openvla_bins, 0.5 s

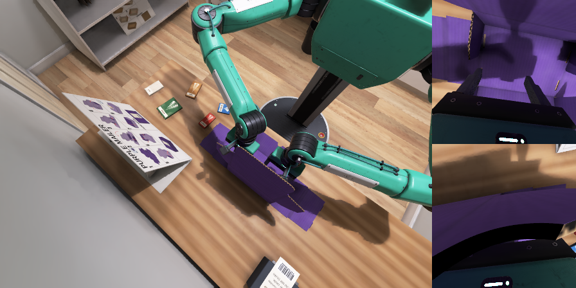R 82 39 758, -10 46 88, -76 -61 23, 0. L 233 109 750, -10 47 88, -76 -61 24, 85. Base. Camera 1628, -1 -35 -94

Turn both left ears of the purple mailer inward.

129 128 128 128 128 128 0 160 134 103 77 87 144 101 128 128 128
